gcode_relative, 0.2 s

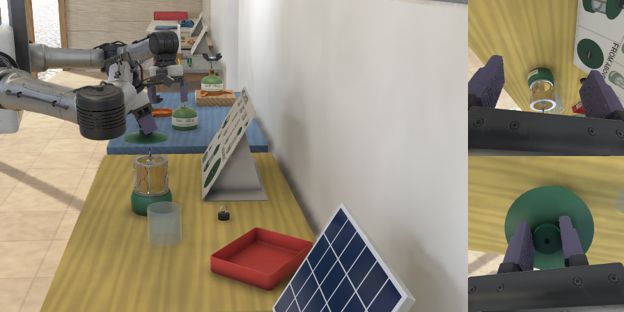R 426 -190 238, 37 4 -93, 11 -99 0, 33. L 525 69 258, 4 -15 -99, 86 -49 11, 94. Base. Camera 231 -1813 643, 25 92 -29, 97 -26 1

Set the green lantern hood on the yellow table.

T1 G91 G1 X-22.6 Y32.4 Z-4.5 A0.0 B0.0 C3.2 S22.5
